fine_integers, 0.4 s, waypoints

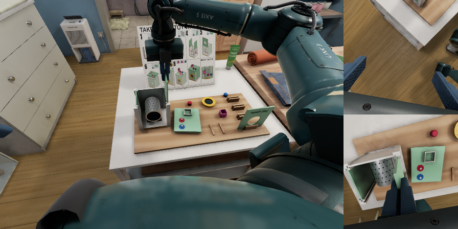R 497 -232 220, 0 0 -100, -35 -94 0, 3. L 412 154 339, 26 -25 -93, -96 -19 -22, 110. Base. Head -29 49. Camera 98 -38 524, 58 -32 -75, -48 -88 0
49673,-23196,22040,-30910,5513,41,265,41174,15401,33854,23385,-19778,5821,11000,0,0,0,-5053,8538

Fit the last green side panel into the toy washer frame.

49673,-23196,15040,-30905,5519,33,0,41166,15416,33823,23385,-19778,5821,11000,58,29,3,-5051,8536
